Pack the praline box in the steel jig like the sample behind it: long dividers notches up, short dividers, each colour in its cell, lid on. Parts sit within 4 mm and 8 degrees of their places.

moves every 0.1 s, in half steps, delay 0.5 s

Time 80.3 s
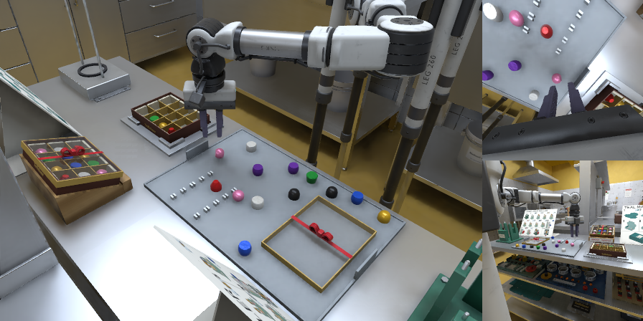C540 R478631435501600500400501498022e564567409

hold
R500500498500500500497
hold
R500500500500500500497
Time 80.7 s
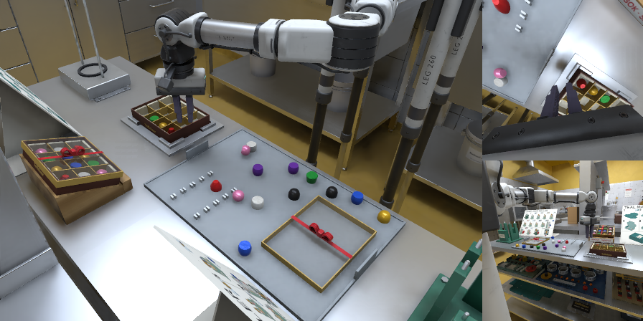C540 R462632450501600500400501498016e545567416

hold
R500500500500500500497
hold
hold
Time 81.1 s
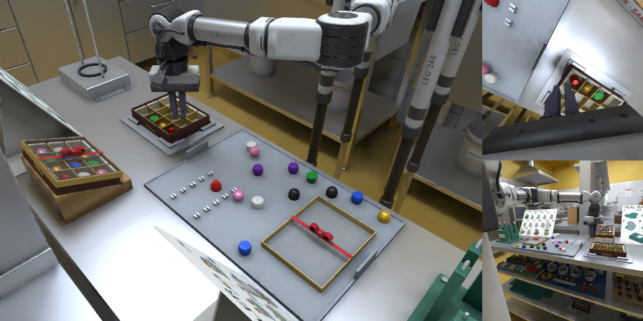C540 R461632450501600500400501498009e543567416

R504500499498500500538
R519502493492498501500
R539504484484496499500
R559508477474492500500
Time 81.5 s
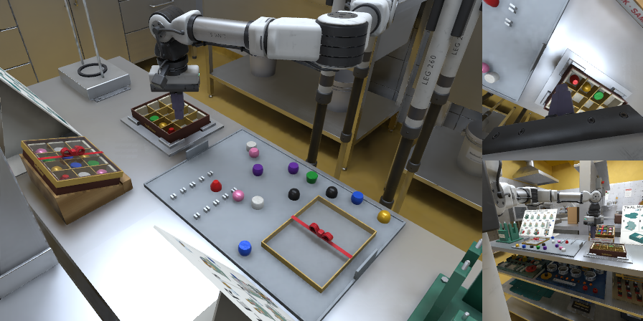C540 R461632450500600500400500498000e543567416

R571508474468492499500
R576508470466492498500
R578508471466490496500
R578508471466490496500
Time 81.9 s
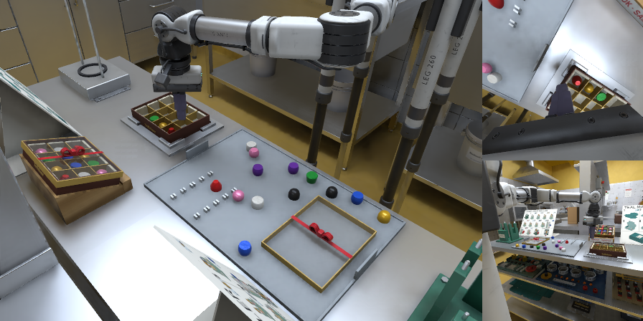C540 R465632449501600494400500496006e546565416

R578506473464490496500
R578506473465490494500
R580506473466492494500
R578510471466492494500
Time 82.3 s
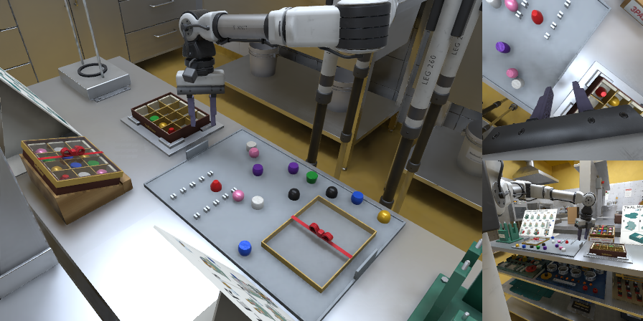C540 R480634443503595470401500490038e553557414

R573514474468492495500e495492505
R551522484477494494500e488510500
R528528493489496496500
R509522497
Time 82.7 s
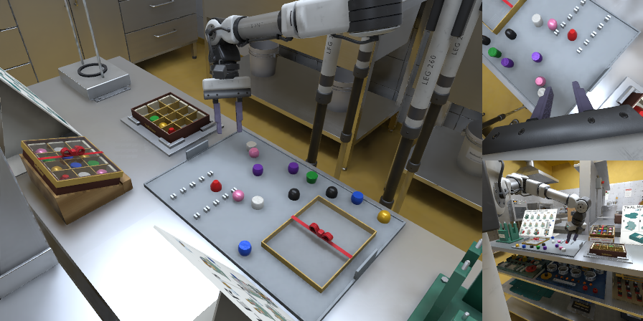C540 R497635438509585448401500483038e556551415

R502510498
hold
hold
hold
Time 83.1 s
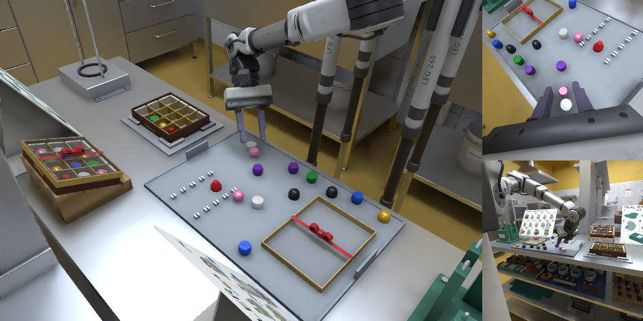C540 R508640434514575435402500479038e554551416

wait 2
R498514498498500500497
R497526495498500500497
R498528498500500500500
R500524500
